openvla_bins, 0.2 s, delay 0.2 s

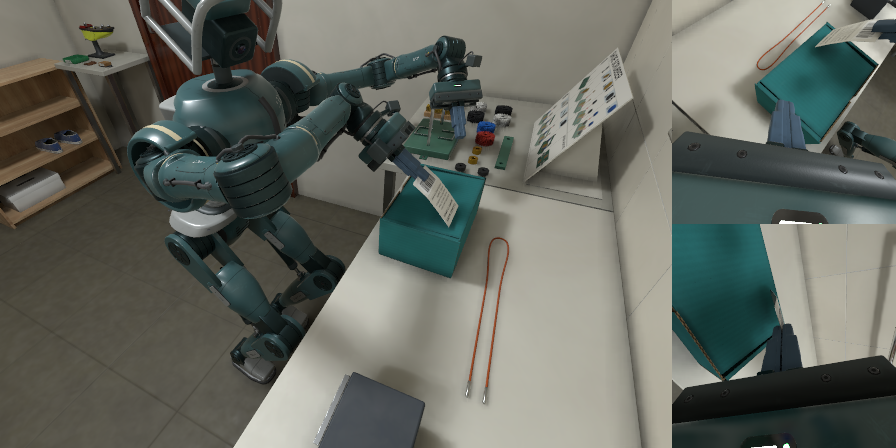R 169 -96 707, 74 66 7, 48 -46 -75, 0. L 294 -215 842, 9 99 -12, -100 9 -2, 0. Base. Camera 582, -4 -76 -64

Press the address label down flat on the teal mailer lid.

133 122 135 128 128 128 0 128 135 123 132 131 132 0 128 128 128
